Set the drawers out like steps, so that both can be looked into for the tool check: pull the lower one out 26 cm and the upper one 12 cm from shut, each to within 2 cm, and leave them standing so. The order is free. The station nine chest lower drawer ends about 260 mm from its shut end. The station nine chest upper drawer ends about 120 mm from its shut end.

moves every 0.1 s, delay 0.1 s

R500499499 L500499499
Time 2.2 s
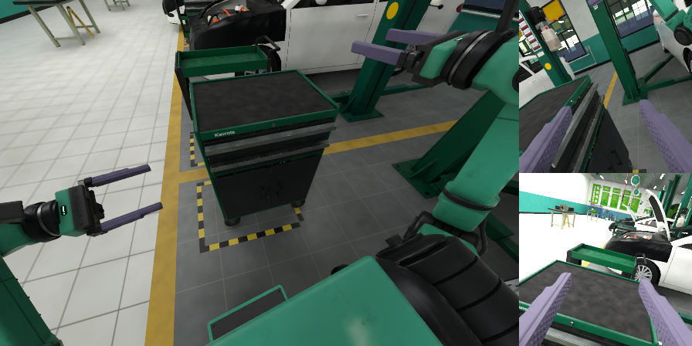C550 R555525351455507589588489545080e587588274 L445576299587507549544532416080e426609214

R497502501500501501500
R493506505499503503500
R487513510498505507500
R481523515497506510500
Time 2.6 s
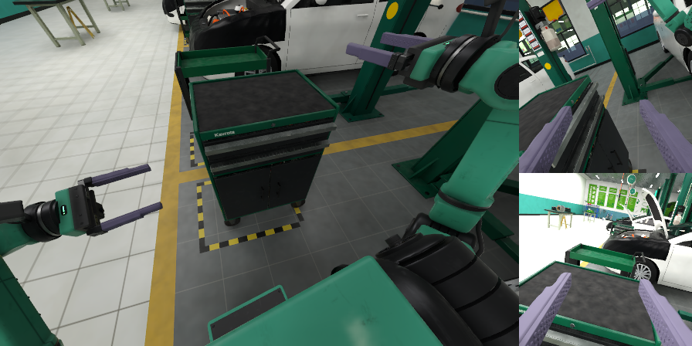C550 R553527353458507591590493542080e586589274 L445576299587507549544532416080e426609214

R478532516497506513500
R477539515497506515500
R478544513496506516500
R479546510495504517500
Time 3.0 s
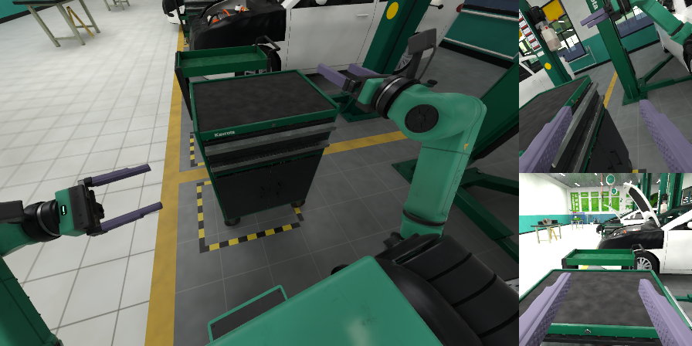C550 R543543360466503594593514533080e579599268 L445576299587507549544532416080e426608214

R481547508495503517500
R483548508495502517500
R484549507494501517500
R486550506493501517500
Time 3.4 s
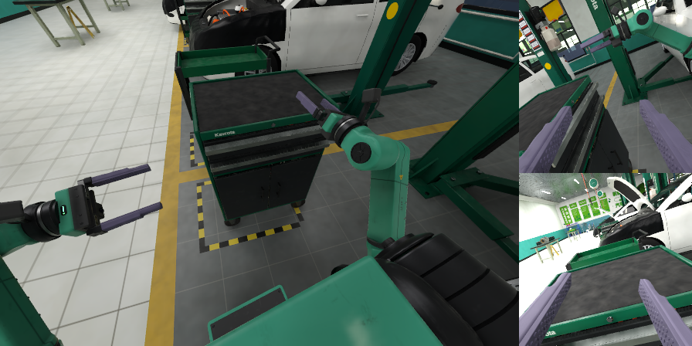C550 R535564365469502595587541527080e565610256 L445576299587507549544532416080e426608214

R488549506493500517500
R490549507493500517473
R492549507493500517500
R493547506492499517500
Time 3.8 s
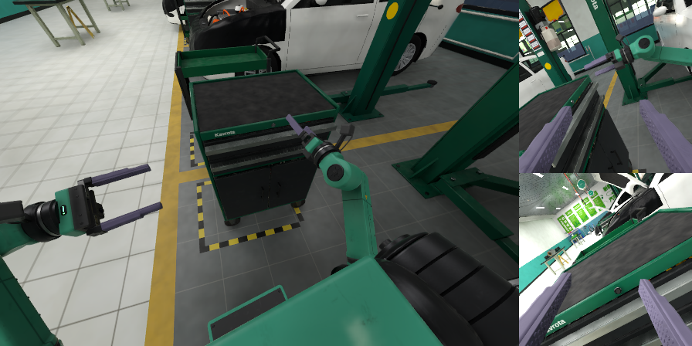C550 R530586368469504595573565521080e556613246 L445576299587507549544532416080e426608214

R494545507492498516500
R495544507492498516500
R498545507492499516500
R499544508491499516500
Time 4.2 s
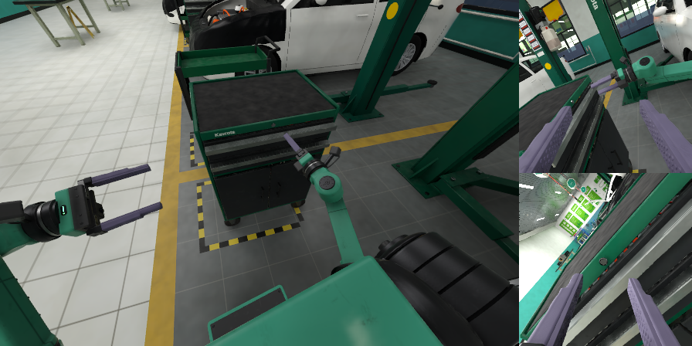C550 R527607372465507593554583513053e557613245 L445576299587507549544532416080e426608214

R499542509491498516500
R500540509491498516500
R501538510491498516500
R503537510490498516500
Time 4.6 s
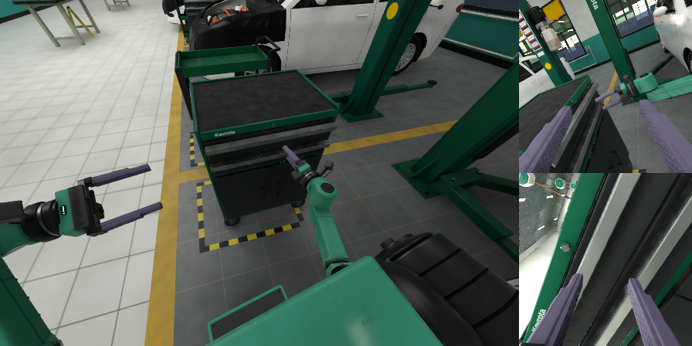C550 R527626376460511591531595502053e550614249 L445576299587507549545532416080e426608214

R503533510491498514500
R504528509492499511500
R503521507493499509500
R502514504495499506500
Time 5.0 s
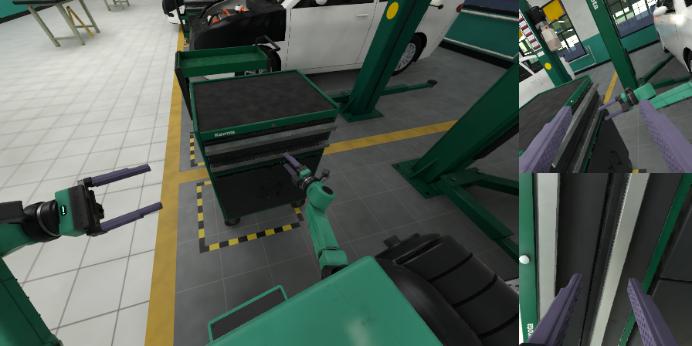C550 R528640380455513588511599491053e546614257 L445576299587507549545532416080e426608214

R502507502498499503500
R501502500499500501500
hold
hold
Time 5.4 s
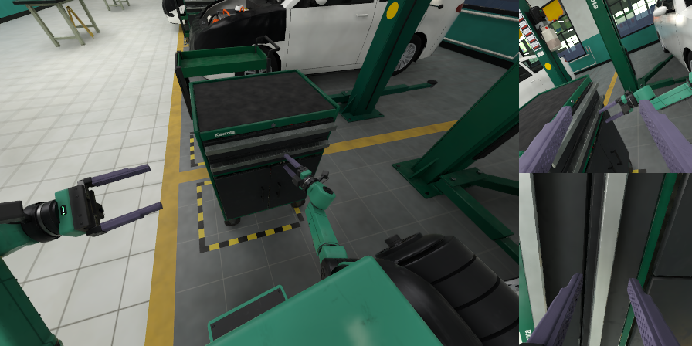C550 R528643382454514588507599488053e547613261 L445576299587507549544532416080e426609214

hold
hold
R499500505
R497501511
R495501518
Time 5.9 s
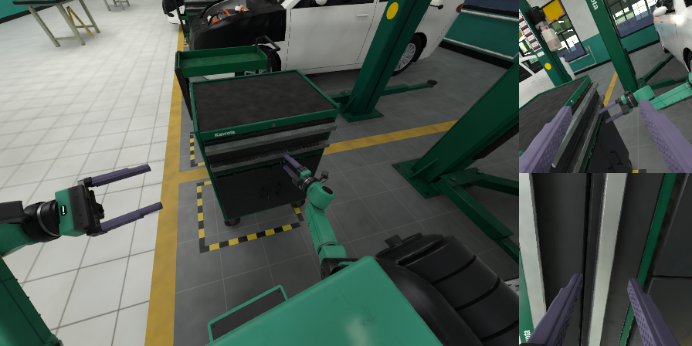C550 R528643383454514588507599488053e547613262 L445576299587507549544532416080e426609214

R493502522
R493501522
R494500518500500500500
R496500512
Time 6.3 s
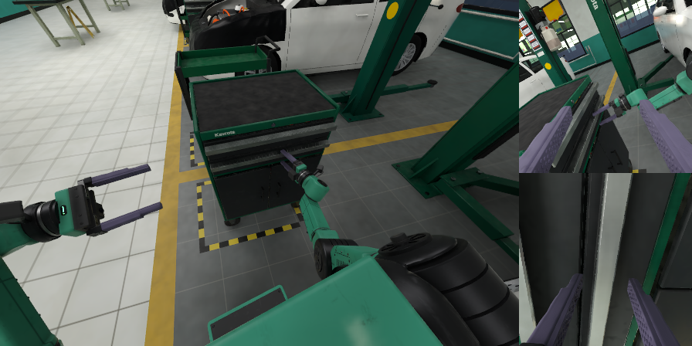C550 R525644392454514588507599488053e544610272 L445576299587507549545532416080e426608214

R498500508
hold
hold
R500499499
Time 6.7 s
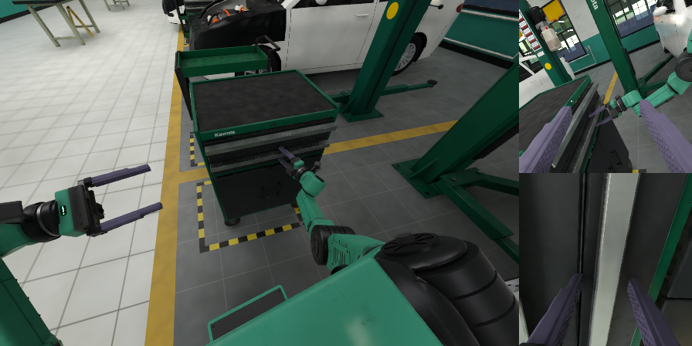C550 R524645396453514587506599488053e543607278 L445576299587507549544532416080e426608214

R500499499500500500460
R500499499500500500460
R500499500500500500460
R500499499500500500460
R501499499500500500490
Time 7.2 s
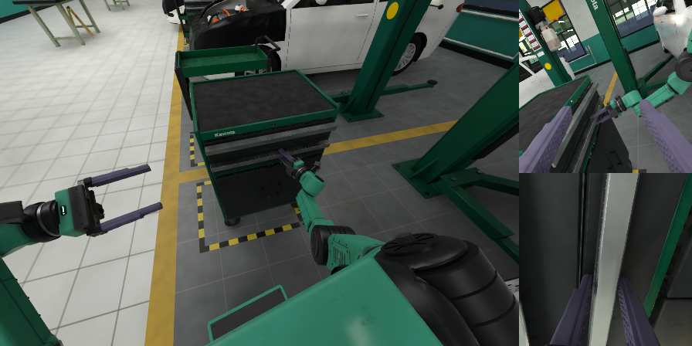C550 R524645396453514587506599488027e543607278 L445576299587507549544532416080e426609214

R501499499499500500490
R501500499499500499490
R502500495
R504500490
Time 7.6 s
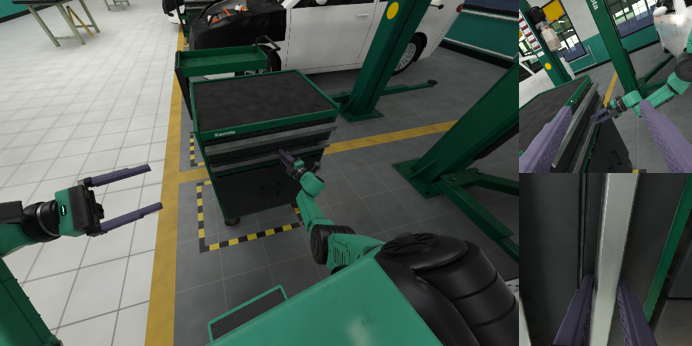C550 R524645396453513587505599489026e543607278 L445576299587507549544532416080e426608214

R506500482
R508500472
R511500464
R512500461e507510463
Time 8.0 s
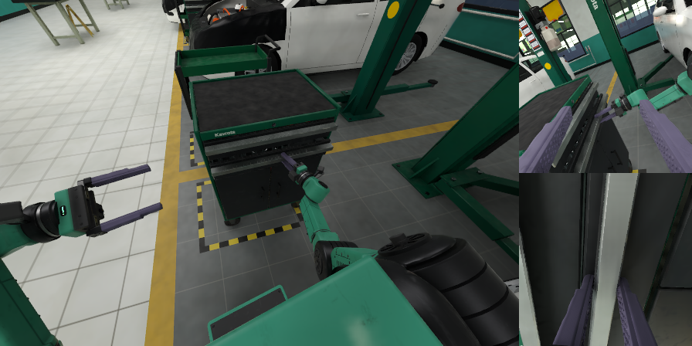C550 R527645387454513588505599488027e545610269 L445576299587507549544532416080e426608213

R513500459e506508460
R514500455
R515500452
R515500451
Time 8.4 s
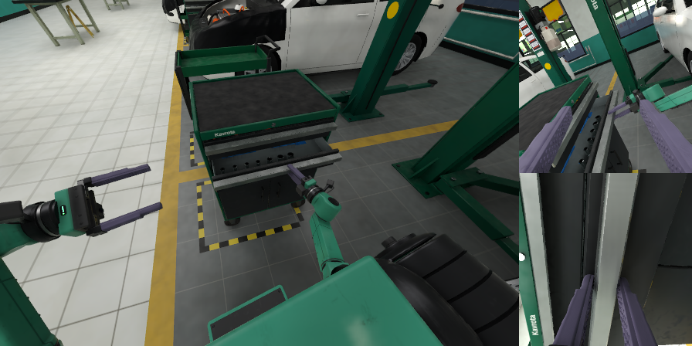C550 R532644369454513588506599488027e547614251 L445576299587507549544532416080e426608214

R515500452
R515500454
R514500457
R512500461
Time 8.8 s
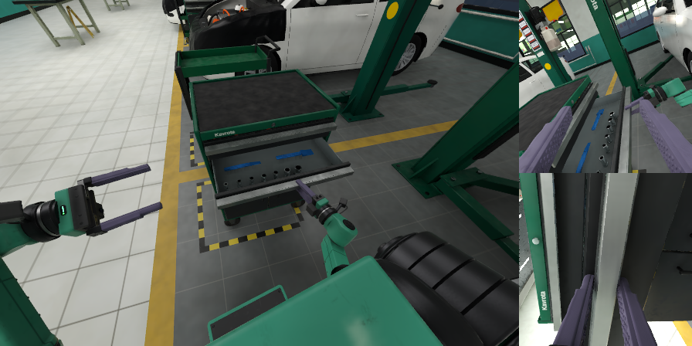C550 R538644349454513588505599488027e548612233 L445575299587507549544532416080e426608214

R510500468
R508500474
R506500481
R505500487
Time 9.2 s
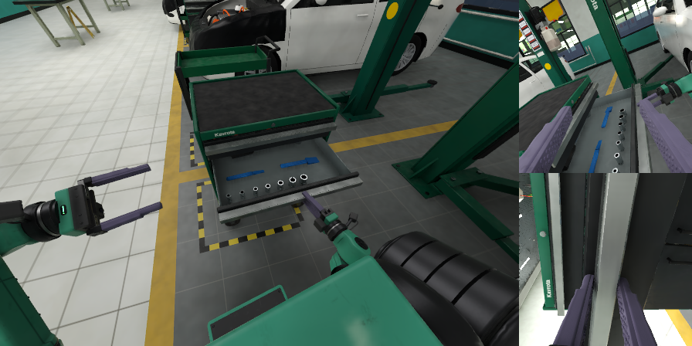C550 R542644336454513588505599488026e547608222 L445575299587507549544532416080e426608214

R503500493
hold
hold
R501500498499500499526
Re498500500
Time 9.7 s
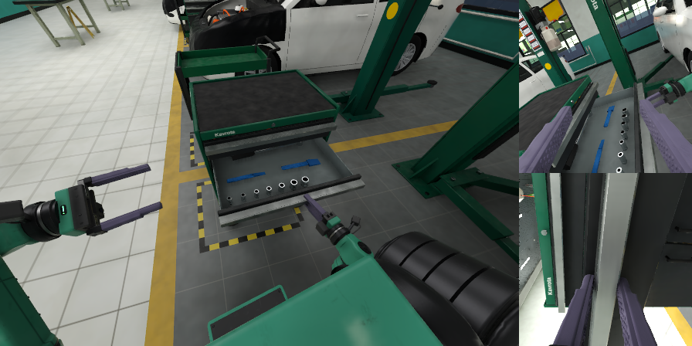C550 R543644334454513588505599488026e547607220 L445576299587507549544532416080e426608214

hold
hold
hold
Re507498499
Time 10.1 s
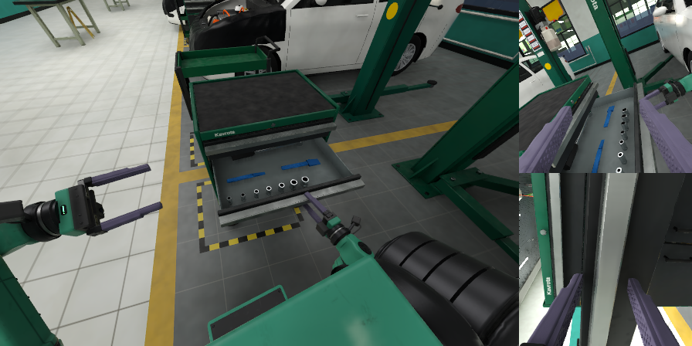C550 R543645334454514588506599488052e546607220 L445576299587507549544532416080e426608215

Re513497497
R501499497e513496496
R503498492e510495493
R504498486
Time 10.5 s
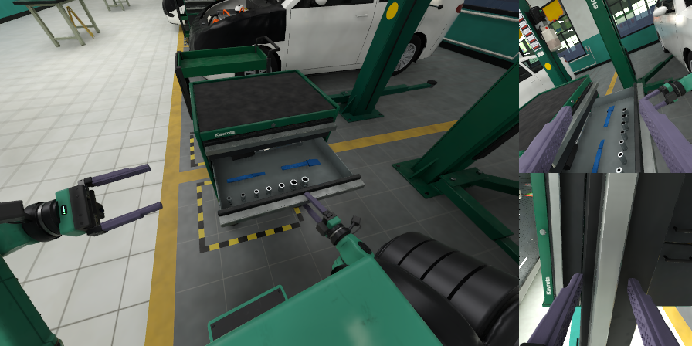C550 R543645333454514587506599487052e550606219 L445576299587507549544532416080e426608215

R505495481
R506489480
R505480485
R503472492499499500500
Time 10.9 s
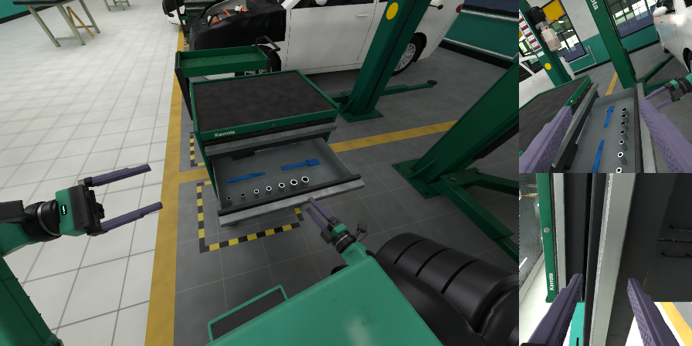C550 R545642326454514588506599487052e551602213 L445576299587507549544532416080e426608215

R500464501498499499500
R497460509e512491493
R495465516499500499500e515497502
R493473525499500499500
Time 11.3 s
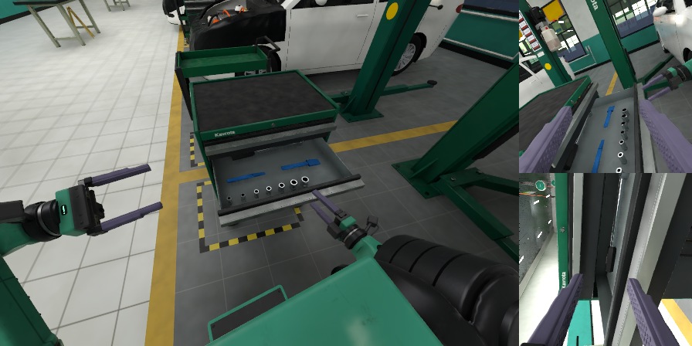C550 R545628326453517587508599485052e556597207 L445576299587507549544532416080e426609215

R489481535499500500500
R487487543499500500500
R487492547
R487496548
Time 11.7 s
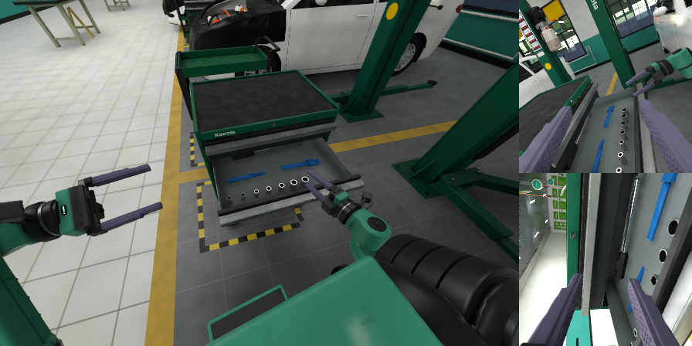C550 R540619341453519586509598483052e568600218 L445576299587507549544532416080e426609215

R486498548
R486499548
R486501547
R487502546
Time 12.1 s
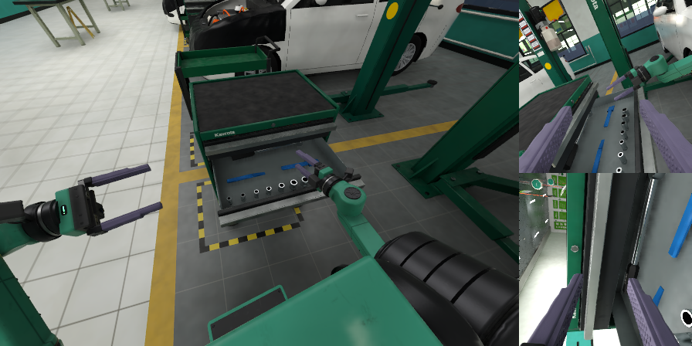C550 R534617363453519586508598483052e577604241 L445576299587507549545532416080e426608214

R488503542
R489504538
R491503533
R492503527
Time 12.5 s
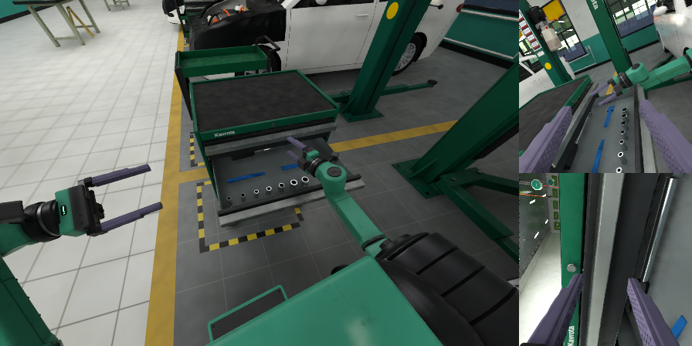C550 R528619382453519587508598483052e573605260 L445576299587507549545532416080e426608214

R492503522
R494502517
R496501512
R497500507
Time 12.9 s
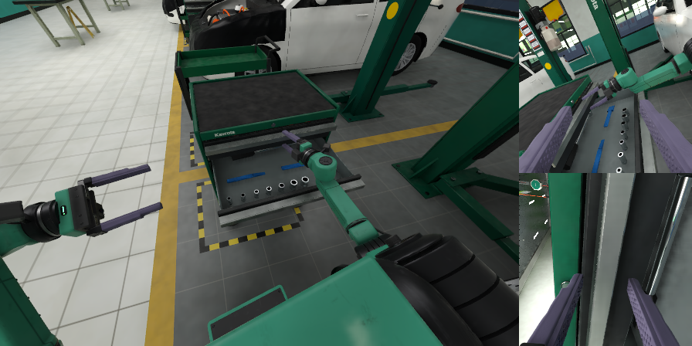C550 R525620393453519586509598483052e567605270 L445576299587507549545532416080e426608214

R498499503
hold
hold
R500499499500500500460
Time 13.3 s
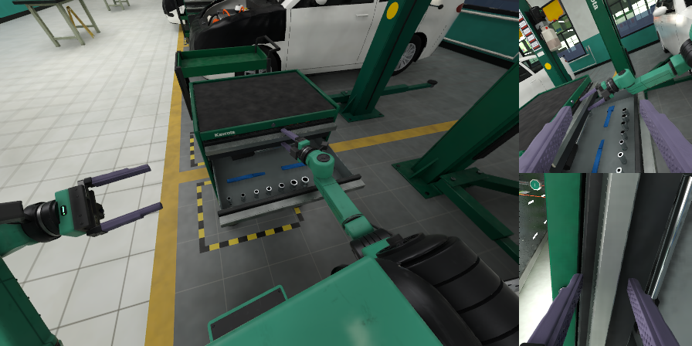C550 R524620395454519586509598483052e566605272 L445576299587507549544532416080e426609214

R500499499500500500460
R501499499500500500460
R501499499500500500468
hold
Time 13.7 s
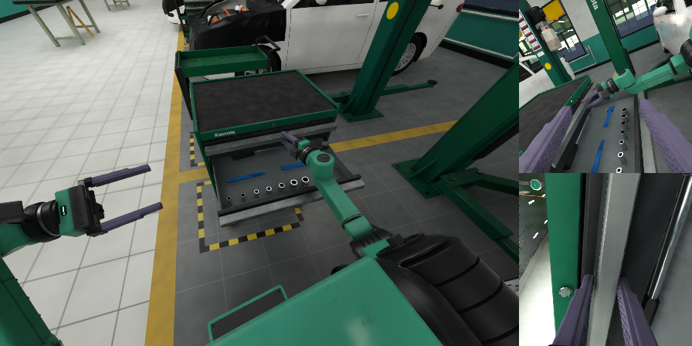C550 R524620395453519586508598483027e566605272 L445576299587507549544532416080e426609214

hold
hold
hold
hold
R502500495
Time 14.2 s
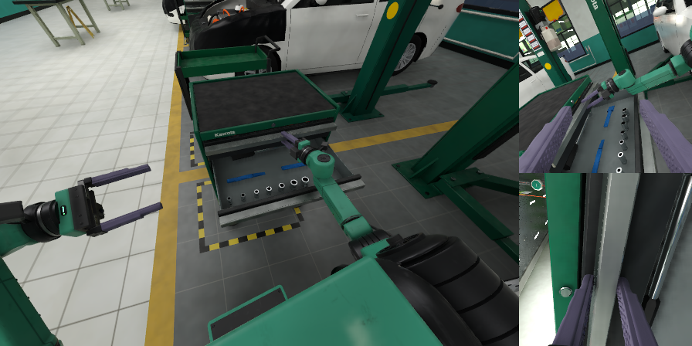C550 R524620395453518587508598483027e565605272 L445576299587507549544532416080e426609214

R503500490
R506500482
R508500472
R512500460
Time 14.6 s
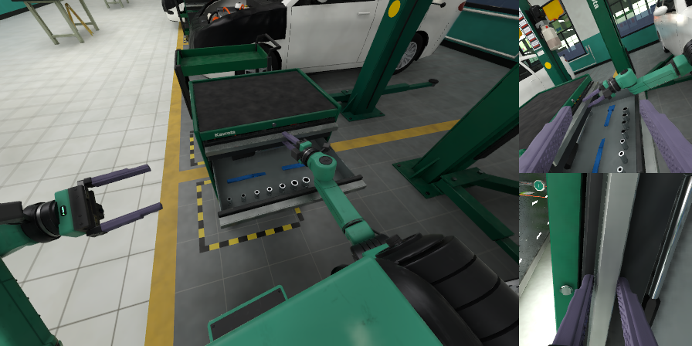C551 R526619391454517587508599485027e566606267 L445576298587507549544532416080e427608211

R515501452 L502497492
R516502449498500499500
R512499463
R503503485
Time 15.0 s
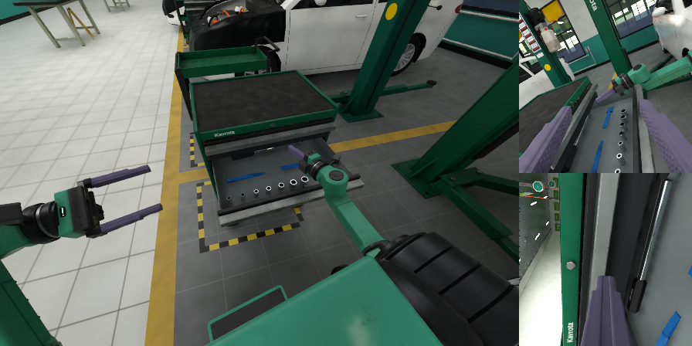C550 R530619376454518587508598484000e574606257 L445575299587507549544533417080e426609215

L498502505
L499500501
hold
R502498496
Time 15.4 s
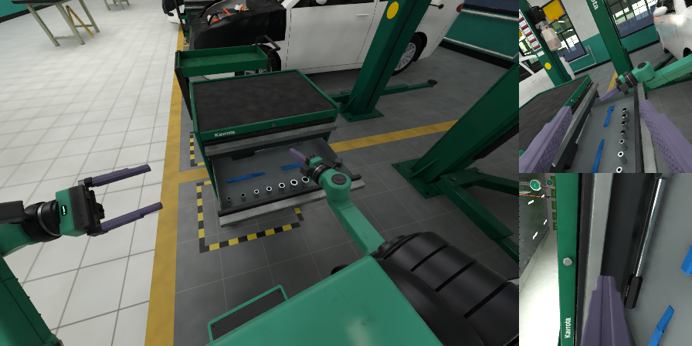C550 R531620374454519587509598483000e576605251 L445576299587507549545532416080e426608214

L501499498
hold
R499499500
hold
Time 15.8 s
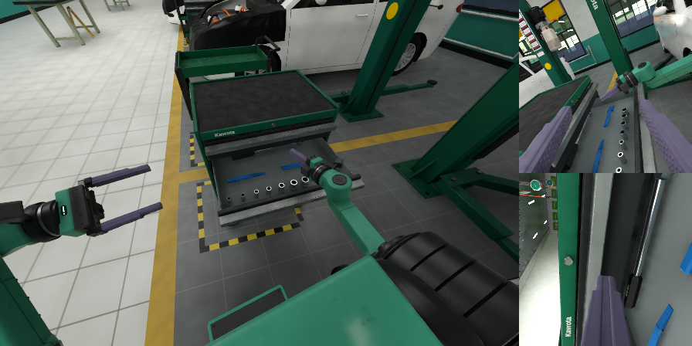C550 R531620373454519587509598483000e576605251 L445576299587507549544532416080e426608214

hold
hold
R500498499
R500496500501500501500
R501492501503500501500e497502500
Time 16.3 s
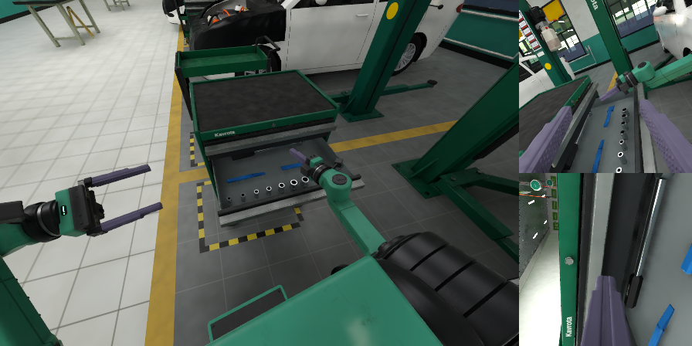C550 R531620373454519587509598483000e576605252 L445576299587507549544532416080e426608214

R502488502505500502500e498501500
R502486503506501502500e497502500
R504485504507502502500e494503500
R506486505507502503500e493504500
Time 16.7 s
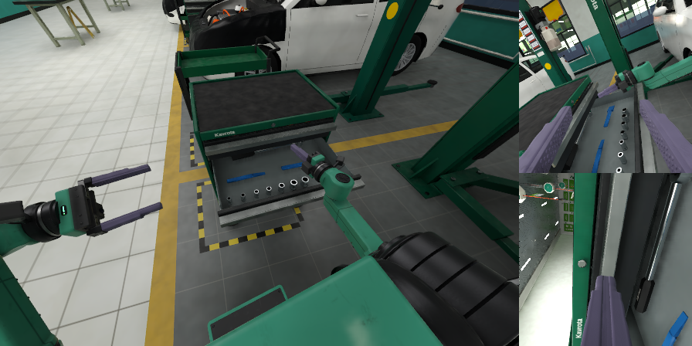C550 R532614375454511588506599490000e575606251 L445576299587507549544532416080e426608214

R507489505506503503500e493504500
R507492505506504502500e492504499
R507497504505504502500e491504499
R505502504503504502500e491505499
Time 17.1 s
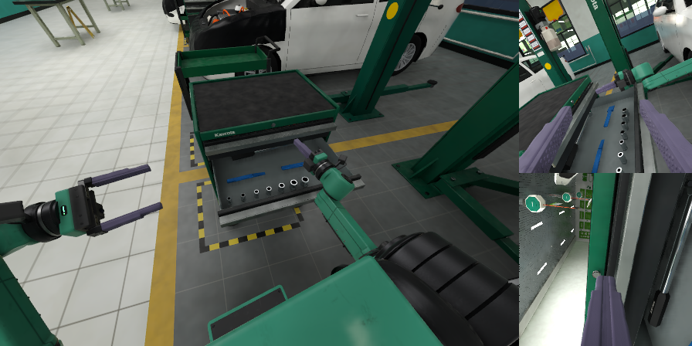C550 R535611378458501591502600500000e572607251 L445576299587507549544532416080e426609214

R502506503502504501500e492505500
R498509502501503500500e492504499
R495511500e492503500
R493511499e493503500
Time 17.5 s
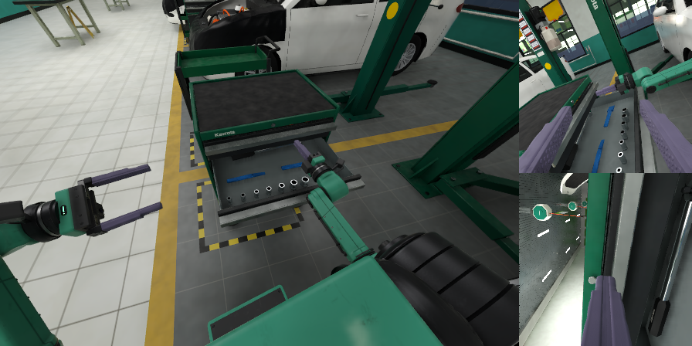C550 R535614379462498592500600502000e569609251 L445576299587507549544532416080e426609214

R492510498499500500500e495502500
R491508498e496502500
R492506498e497501500
R495503498e498501500
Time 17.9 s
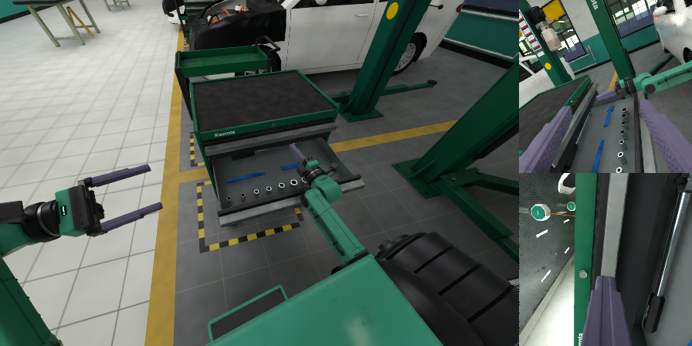C550 R531619379462499592500600501000e566610251 L445576299587507549544532416080e426608214

hold
R500500499
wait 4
R500498499
hold
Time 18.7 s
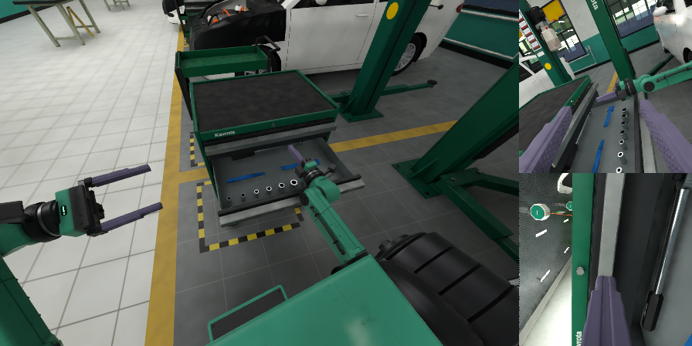C550 R530619378462499592500600501000e566610251 L445576299587507549544532416080e426608214

R501498499
hold
hold
R500499499500500501540
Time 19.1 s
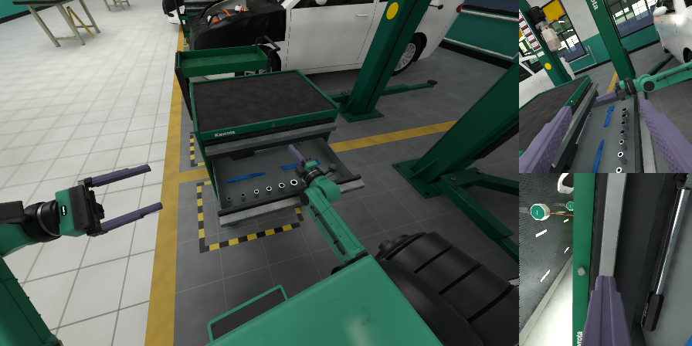C550 R530619378462499592500600501000e566610250 L445576299587507549544532416080e426608214

R500499499500500501540
R500500499500500500540
R500500499500500500534
R500499499
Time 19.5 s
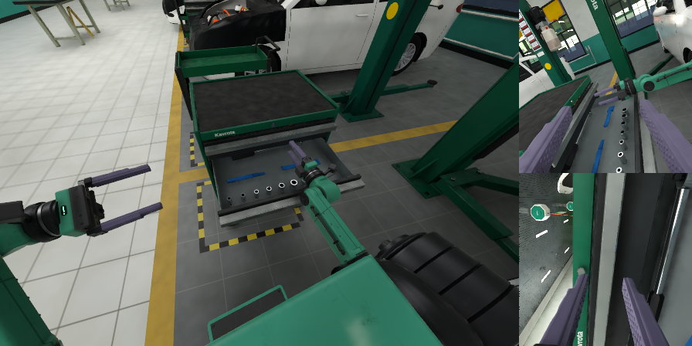C550 R530619378462499592500600501052e566610250 L445576299587507549544532416080e426608214

hold
hold
R499499502
R498498507
R496498514
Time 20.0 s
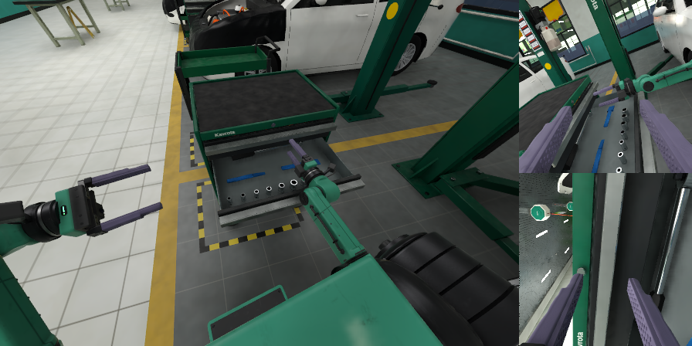C550 R530619379462499592499600501053e565610251 L445576299587507549544532416080e426608214

R494500521
R493500524
R493500524
R494500521
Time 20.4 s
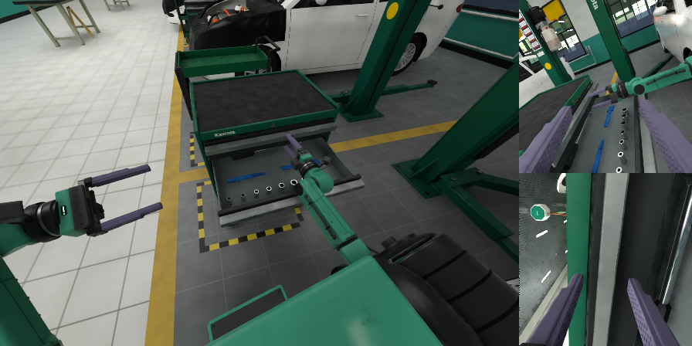C550 R527619389462499592499600501053e563610260 L445576299587507549545532416080e426608214

R495500517499499500500
R497499512
R498499508500500500500
hold
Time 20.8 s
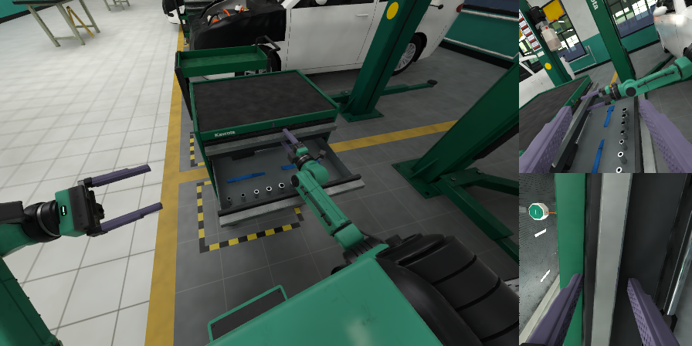C550 R525619396461499592499600500053e562608268 L445576299587507549544532416080e426608214

R500499501
R500499499500500500460
R500499499500500500460
R500499499500500500460
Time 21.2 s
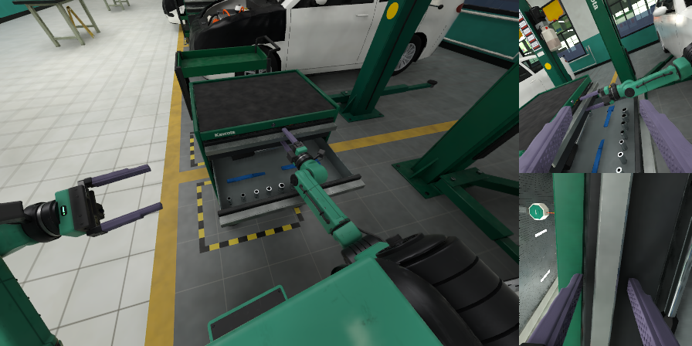C550 R525619397461499592499600501053e561608270 L445576299587507549544532416080e426608214

R500499499500500500460
hold
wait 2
R501499498
R501499496
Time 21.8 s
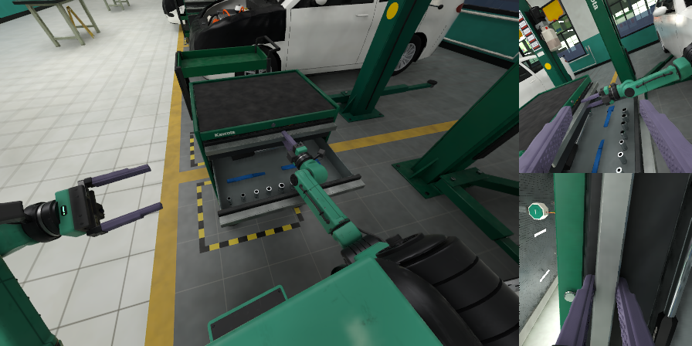C550 R525619397461499592500600501024e561608270 L445576299587507549544532416080e426609214

R502499493
R502499491
R503499489
R503499486
